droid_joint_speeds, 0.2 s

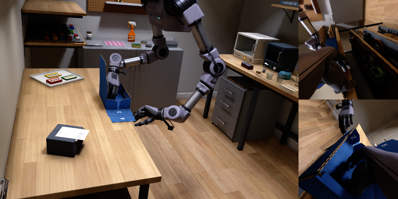R joints -21 -7 99 -142 67 69, 300 -28 839, 33 4 -94, -1 100 5, 57, tips 15 10 124, 24 82 126, 5 82 126, -11 40 65, -27 38 59. L joints -39 12 76 -53 50 -33, 215 224 797, 88 -8 -47, 5 100 -6, 31, tips 15 -24 124, 23 -70 125, 5 -70 125, -11 -40 66, -27 -38 60. Torso joints 661. Base. Camera 652 1407 1485, -36 -84 -40, -93 34 11

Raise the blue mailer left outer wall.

[0.00, 0.00, 0.00, 0.00, 0.00, 0.00, 0.43, 0.000, 0.000, 0.000, 0.000, 0.000, 0.000, 0.000, 0.000, 0.000, 0.000, 0.000, 0.000, 0.000, 0.000, 0.000, 0.05, 0.06, 0.09, -0.04, -0.08, 0.13, 0.62, 0.000, 0.007, 0.000, 0.001, -0.008, 0.000, 0.000, -0.008, 0.000, 0.000, 0.000, 0.000, 0.000, 0.000, 0.000, 0.000, 0.000, 0.000, 0.00]
